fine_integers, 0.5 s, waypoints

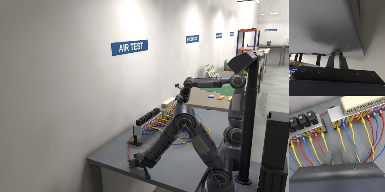R 477 -300 198, 41 -11 -91, -26 -97 0, 24. L 544 231 17, 72 -46 -53, 54 84 0, 13. Base. Camera -114 1181 746, 49 -83 -27, -86 -50 -4
47687,-30046,19802,29896,-3937,6606,2441,54370,23123,1708,6033,20597,-3328,1338,0,0,0

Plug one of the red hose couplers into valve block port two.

47678,-30055,19799,29900,-3937,6601,2441,54386,23156,1822,6034,20596,-3329,2685,-13,5,1
